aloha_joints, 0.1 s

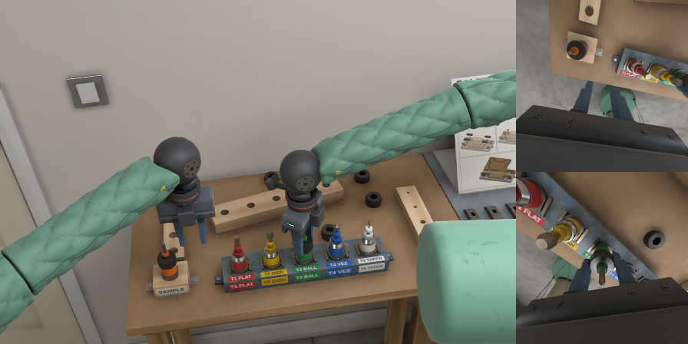R joints 104 28 -111 111 -84 73 -143, 684 -5 90, 0 -1 -100, 68 -73 1, 40. L joints 93 53 -87 115 -87 93 -130, 702 235 181, 0 0 -100, -20 -98 0, 33. Torso joints 615. Base. Camera -167 324 1041, 75 -21 -63, -32 -95 -7
[1.615, 0.934, -1.523, 2.010, -1.524, 1.629, -2.267, 0.30, 1.812, 0.497, -1.932, 1.946, -1.473, 1.272, -2.491, 0.37, 0.615, 0.000, 0.000, 0.000]

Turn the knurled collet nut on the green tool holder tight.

[1.614, 0.934, -1.523, 2.010, -1.525, 1.628, -2.267, 0.30, 1.828, 0.490, -1.951, 1.945, -1.459, 1.255, -1.978, 0.00, 0.616, 0.000, 0.000, 0.000]
